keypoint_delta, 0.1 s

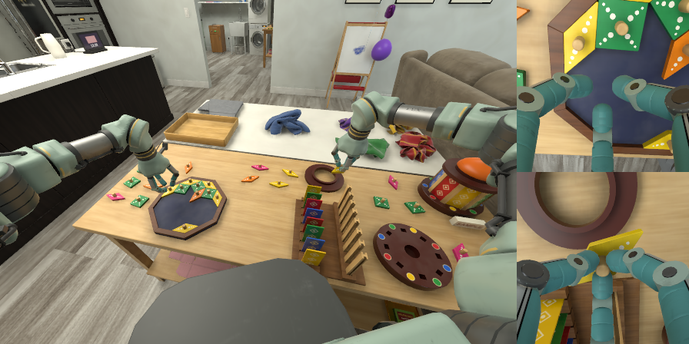R 320 451 515, 4 99 12, 69 6 -72, 7, tips 0 -12 146, 11 6 146, -10 5 146. L -347 499 459, 3 100 6, 92 -5 39, 20, tips 0 18 146, 16 -9 147, -16 -9 147. Base. Head -12 43. Camera 586, 0 68 73, 100 0 0

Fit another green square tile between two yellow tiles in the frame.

R428477479501500492492499505t500505497i492496495m507496496 L470499498494501495503500498t500500500i500500500m500500500 B500500500
